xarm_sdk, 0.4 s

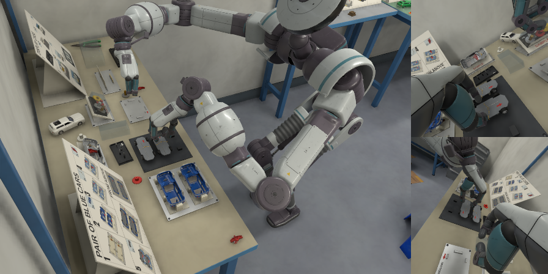R 760 -238 142, 0 0 -100, 23 97 0, 1, tips 24 43 134, 27 74 136, 9 54 93. L 720 -20 67, 4 -5 -100, -100 -2 -4, 15, tips 22 -33 153, 23 -82 155, 8 -55 93. Base. Camera 1028 878 998, -35 -62 -70, -90 44 5
right.set_servo_cartesian([759.5, -238.4, 142.2, -180.0, 0.1, 166.4])
right.set_gripper_position(7)
right.move_thumb(23.6, 42.6, 133.6)
right.move_index(27.3, 73.8, 135.8)
right.move_middle(8.8, 54.1, 92.8)
left.set_servo_cartesian([719.7, -20.1, 66.9, -177.8, -2.7, -88.8])
left.set_gripper_position(107)
left.move_thumb(21.8, -32.9, 152.9)
left.move_index(23.1, -81.9, 154.8)
left.move_middle(8.0, -54.6, 92.9)
base.move(0.0, 0.0, 0.0)

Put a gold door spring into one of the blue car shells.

right.set_servo_cartesian([759.6, -238.4, 142.2, -180.0, 0.1, 166.4])
right.set_gripper_position(4)
right.move_thumb(23.6, 41.9, 133.8)
right.move_index(27.4, 73.3, 136.1)
right.move_middle(8.8, 54.2, 92.9)
left.set_servo_cartesian([720.1, -24.5, 56.7, -177.8, -2.7, -89.3])
left.set_gripper_position(105)
left.move_thumb(21.6, -33.3, 152.8)
left.move_index(22.9, -82.6, 154.9)
left.move_middle(7.8, -54.6, 92.8)
base.move(0.0, -0.2, 0.0)
